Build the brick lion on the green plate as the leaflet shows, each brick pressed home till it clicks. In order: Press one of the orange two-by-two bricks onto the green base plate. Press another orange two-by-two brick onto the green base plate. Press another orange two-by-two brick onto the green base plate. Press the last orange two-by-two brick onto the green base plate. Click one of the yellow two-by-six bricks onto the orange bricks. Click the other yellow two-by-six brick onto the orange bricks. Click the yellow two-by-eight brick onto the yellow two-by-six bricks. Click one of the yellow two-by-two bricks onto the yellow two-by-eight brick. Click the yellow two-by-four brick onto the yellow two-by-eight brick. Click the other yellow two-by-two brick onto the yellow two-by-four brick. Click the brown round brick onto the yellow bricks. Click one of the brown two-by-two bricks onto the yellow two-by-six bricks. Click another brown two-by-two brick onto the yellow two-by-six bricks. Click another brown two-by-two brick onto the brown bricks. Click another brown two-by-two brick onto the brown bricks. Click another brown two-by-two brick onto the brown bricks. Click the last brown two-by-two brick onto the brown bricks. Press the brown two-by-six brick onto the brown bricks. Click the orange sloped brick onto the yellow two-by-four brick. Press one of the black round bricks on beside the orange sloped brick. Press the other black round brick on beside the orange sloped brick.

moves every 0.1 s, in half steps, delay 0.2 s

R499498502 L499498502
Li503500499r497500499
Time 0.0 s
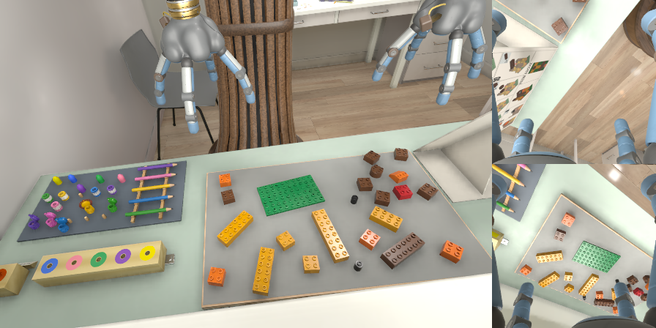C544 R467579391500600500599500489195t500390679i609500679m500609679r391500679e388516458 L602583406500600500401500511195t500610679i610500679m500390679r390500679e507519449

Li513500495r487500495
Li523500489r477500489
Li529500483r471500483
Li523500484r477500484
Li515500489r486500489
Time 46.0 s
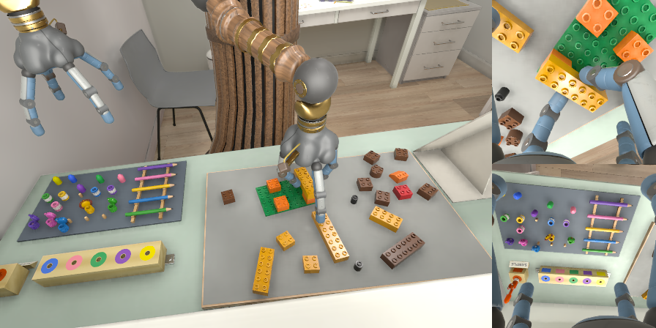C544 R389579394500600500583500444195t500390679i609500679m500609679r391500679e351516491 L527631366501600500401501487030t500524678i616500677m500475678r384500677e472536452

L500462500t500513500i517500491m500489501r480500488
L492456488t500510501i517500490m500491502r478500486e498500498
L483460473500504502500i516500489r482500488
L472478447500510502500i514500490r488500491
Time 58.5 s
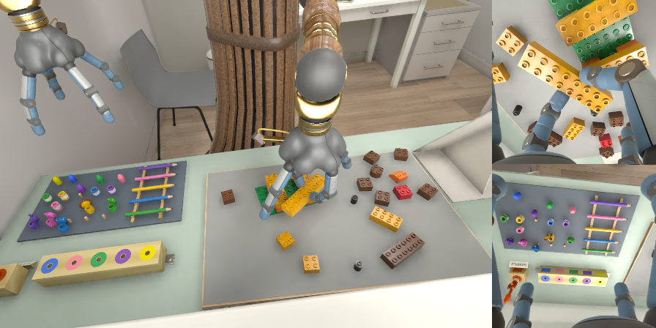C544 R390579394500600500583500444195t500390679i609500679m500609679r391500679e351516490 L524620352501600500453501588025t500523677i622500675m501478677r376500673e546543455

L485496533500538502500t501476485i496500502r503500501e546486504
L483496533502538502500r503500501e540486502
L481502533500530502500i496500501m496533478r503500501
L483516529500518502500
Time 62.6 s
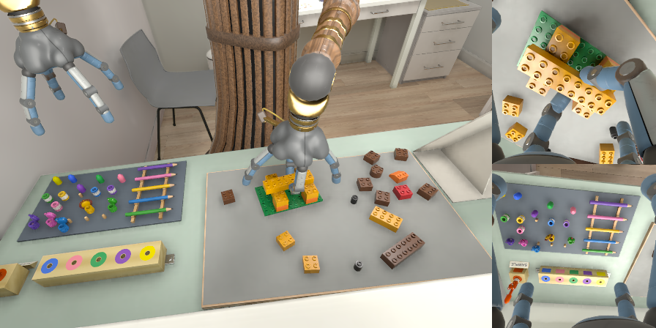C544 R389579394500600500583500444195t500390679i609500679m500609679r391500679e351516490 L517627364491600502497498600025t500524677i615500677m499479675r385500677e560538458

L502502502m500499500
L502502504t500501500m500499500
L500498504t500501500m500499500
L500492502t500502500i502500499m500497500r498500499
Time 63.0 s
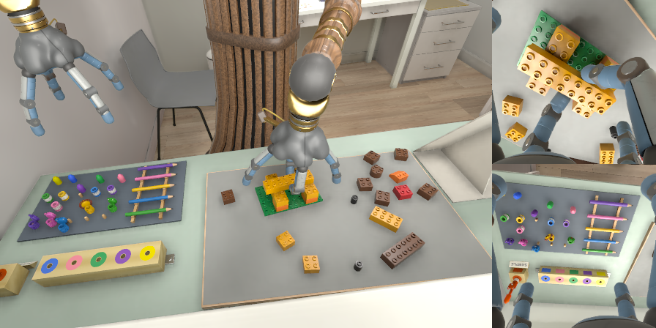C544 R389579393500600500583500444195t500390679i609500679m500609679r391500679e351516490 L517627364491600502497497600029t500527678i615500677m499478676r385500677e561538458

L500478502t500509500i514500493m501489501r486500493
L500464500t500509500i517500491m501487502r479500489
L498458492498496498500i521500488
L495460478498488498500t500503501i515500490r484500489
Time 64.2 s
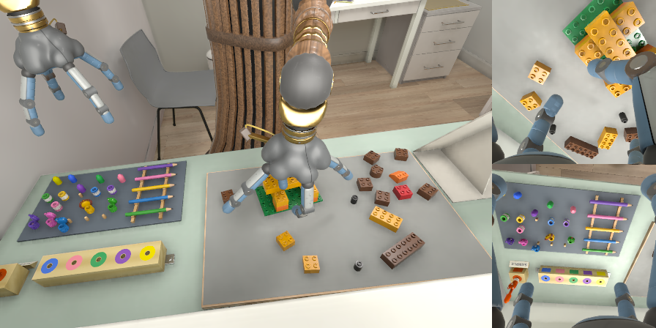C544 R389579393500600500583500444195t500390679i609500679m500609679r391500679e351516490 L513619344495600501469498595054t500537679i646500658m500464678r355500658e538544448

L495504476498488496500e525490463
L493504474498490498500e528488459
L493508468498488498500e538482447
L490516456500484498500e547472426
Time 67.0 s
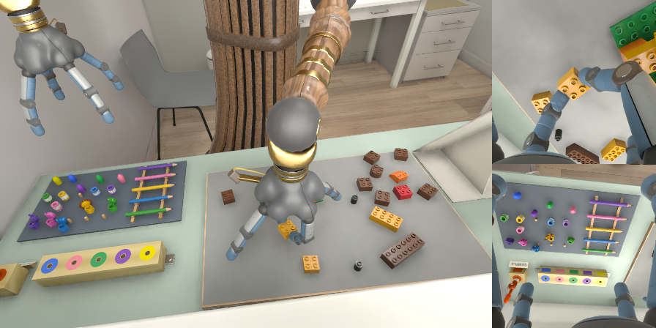C544 R390579393500600500583500444195t500390679i609500679m500609679r391500679e351516491 L511628333499600500453500588025t500521678i638500664m500477679r361500663e546539429

L520472545502510498500i492500505r508500505e503506540
L520478543502510498500i492500505r508500505e529496531
L520480545502510500500i492500505r507500504e555488522
L526476553502510500500i491500505r507500504e583478521
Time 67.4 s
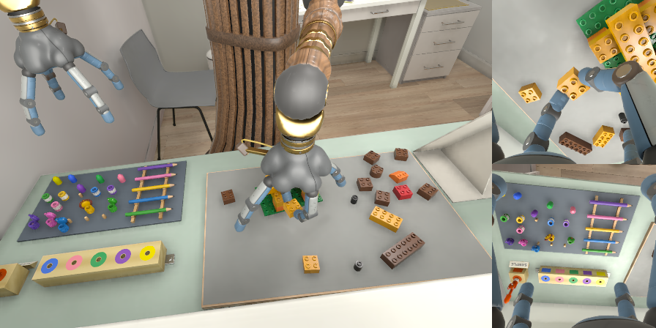C544 R389579394500600500583500444195t500390679i609500679m500609679r391500679e351516491 L515620343500600499461501592025t500521678i628500671m500477679r371500670e546542443

L533470567502514500500i492500504r507500504e591472533
L535470579502516500500e582470545
L535480583502516500500i495500502r506500503e572472549
L531496575502512500500r505500503e558474546
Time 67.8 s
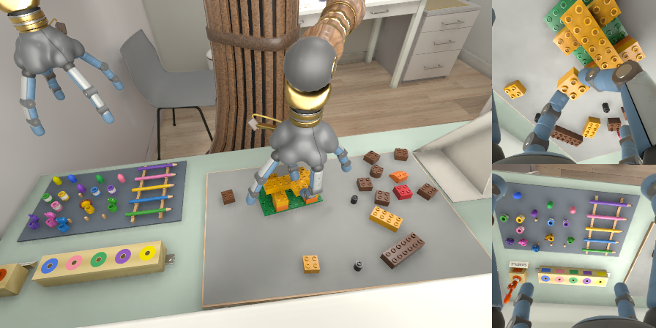C544 R390579393500600500583500444195t500390679i609500679m500609679r391500679e351516491 L521615354500600499469501595025t500521678i619500675m500477679r378500674e560538449

L520516549504506502500e531484527
L509528524
L502522510
hold
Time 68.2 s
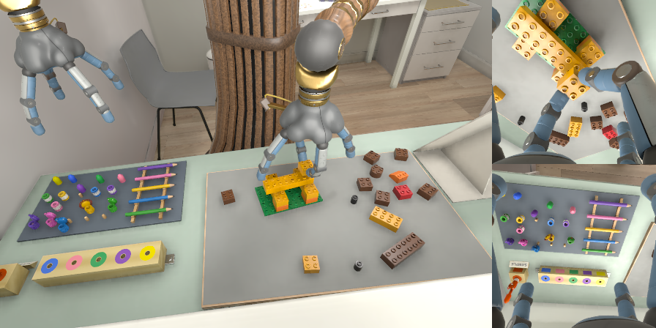C544 R390579394500600500583500444195t500390679i609500679m500609679r391500679e351516490 L526616366500600499475501597025t500521678i616500677m500477679r383500677e573532459

hold
hold
hold
hold
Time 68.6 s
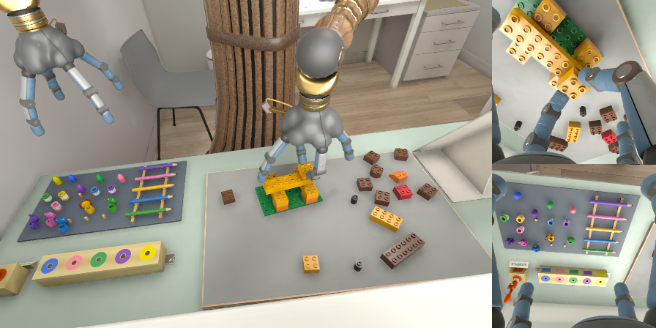C544 R389579393500600500583500444195t500390679i609500679m500609679r391500679e351516490 L526618367499600500475500597025t500521678i616500677m500477679r384500677e573532459

L498502502498500500500
L496504502t500476485m499537474
L498504502
L500504502
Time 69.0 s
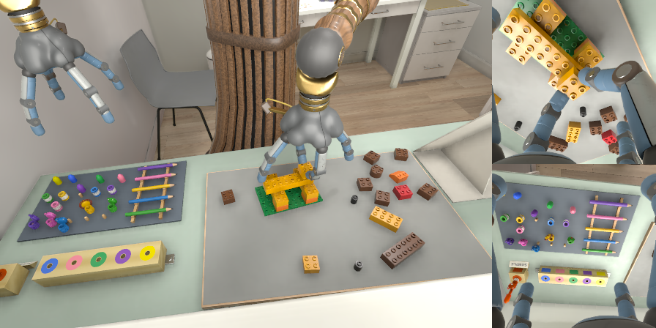C544 R390579394500600500583500444195t500390679i609500679m500609679r391500679e351516490 L526619367499600500475500597025t500521678i616500677m500477679r384500677e573532460

L504502502
L506500500
L502500504m502537475
L496500506
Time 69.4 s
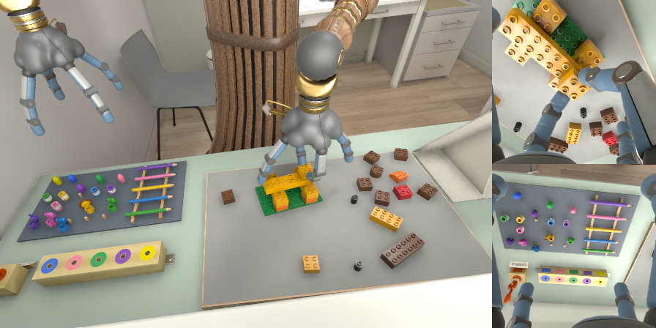C544 R389579394500600500583500444195t500390679i609500679m500609679r391500679e351516490 L526620367499600499475500597024t500521678i616500677m498477678r384500677e572532460

hold
L500504502
L500512500
L500516502
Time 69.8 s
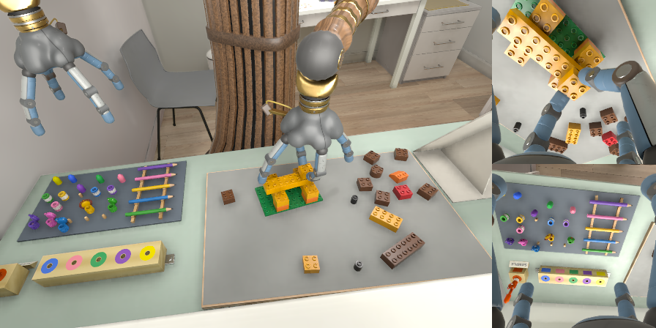C544 R390579394500600500583500444195t500390679i609500679m500609679r391500679e351516490 L526620367499600499475500597024t500521678i616500677m499477678r384500677e572532460

L500514502
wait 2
L500506500t500487493m501520489
L500502500t500499500m500501500
L500502502t500501500m500499500
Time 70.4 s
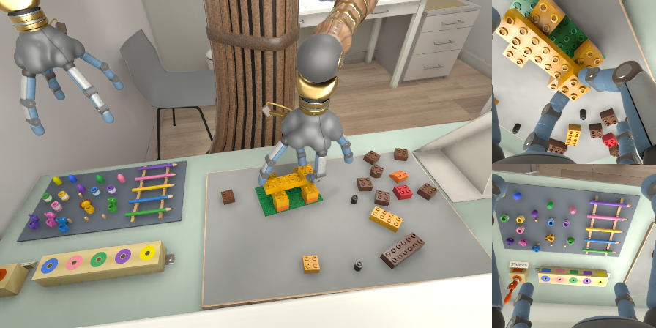C544 R389579394500600500583500444195t500390679i609500679m500609679r391500679e351516490 L526621367499600499475500597024t500521678i616500677m499477678r384500677e572533460

L500500502t500501500m500499500
Lt500501499m500499499
L500494502t500502499m500498499
L500476502t500509500i513500494m501491500r488500493
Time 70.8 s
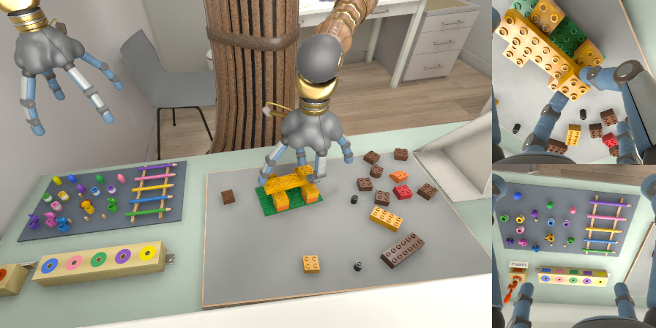C544 R389579394500600500583500444195t500390679i609500679m500609679r391500679e351516490 L526621367499600500475500597029t500524679i616500677m499475679r384500677e572533460

L502456500t500515500i520500489m501488500r481500489e510494496
L514454493500508500500t500511501i523500486m501490501r480500488
L529462485500516500500t500505500r481500487
L547480474500524500500i512500491
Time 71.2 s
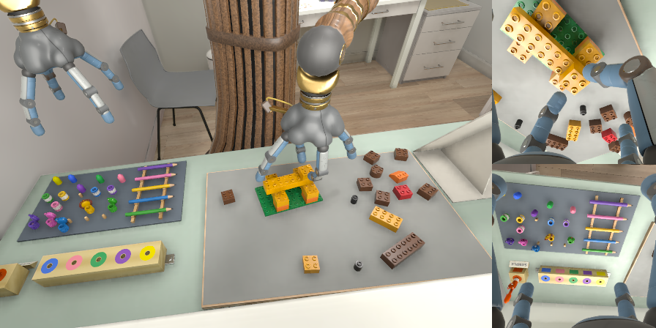C544 R389579394500600500583500444195t500390679i609500679m500609679r391500679e351516490 L527615366499600499476501597049t500535678i630500670m500467678r371500670e574531459

L555496466500532500500t500499500i507500494r491500493
L559506464500536500500e541472460
L559508466500538500500i503500498
L561506466498538500500
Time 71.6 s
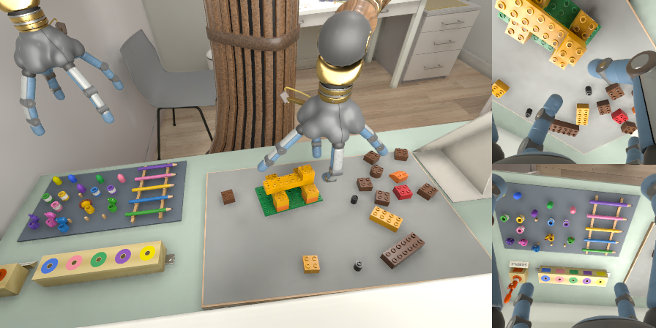C544 R389579394500600500583500444195t500390679i609500679m500609679r391500679e351516490 L536612361499600500493500600054t500537678i643500660m500463679r357500660e579528456

L559506466498536500500
L559506466498536498500
L559506466498536498500
L559506466500536500500i501500499
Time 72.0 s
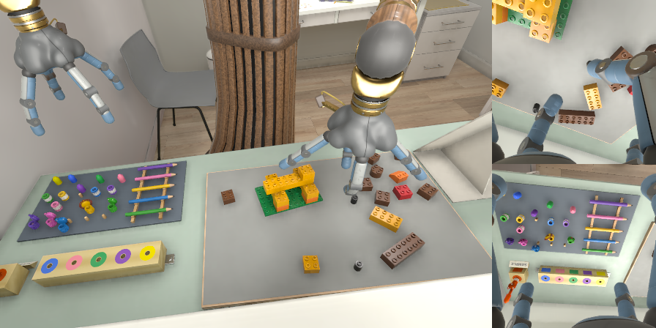C544 R390579394500600500583500444195t500390679i609500679m500609679r391500679e351516491 L550614352499600500525500597054t500537679i645500658m500463679r354500658e590520445

L559508466500534500500
L559508466498534500500
L557510468498534500500i502500498
L549526472498528500500
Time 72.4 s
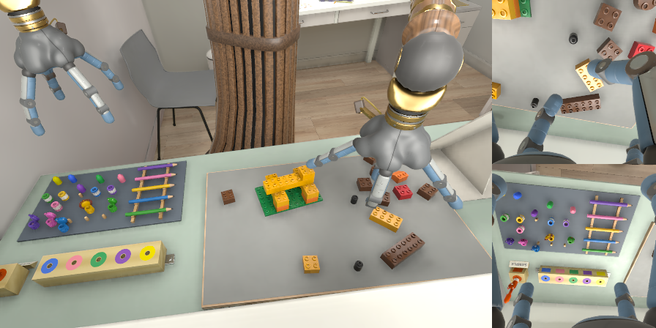C544 R390579394500600500583500444195t500390679i609500679m500609679r391500679e351516491 L562616345500600501548499588054t500537679i644500659m500463679r354500658e594514439

L535542481498518500500
L520548491
L506544500
L500526504
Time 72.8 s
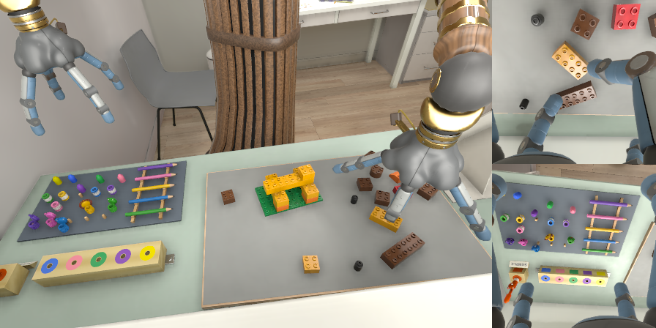C544 R390579394500600500583500444195t500390679i609500679m500609679r391500679e351516491 L573623338499600501565500576054t500537679i644500659m500463679r354500658e595511430

L498508504
hold
hold
L496514506500498500500t500498501i502500498m500503500
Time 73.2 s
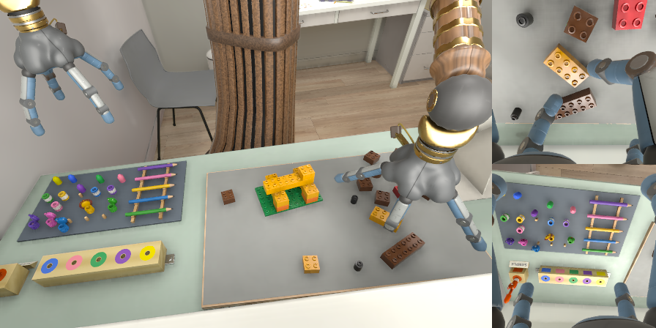C544 R389579394500600500583500444195t500390679i609500679m500609679r391500679e351516491 L573629337499600500565500576054t500537679i644500659m500463679r354500658e593512430

L492528508t500496500m500505500
L494530506500498500500t500495500m500506500
L498524504t500494500m500506500
L500514504t500495500m500506500
